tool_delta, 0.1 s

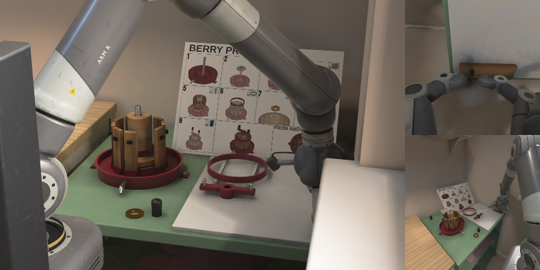R 249 646 1197, 14 99 2, 22 -5 97, 16, tips 0 -21 158, 30 125 157, 0 19 160, -30 125 157. Base. Camera 683, 0 36 93, 100 -1 0

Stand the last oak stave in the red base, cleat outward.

R501500499500499500501t500500500i500500500m500500500r500500500 B500500500
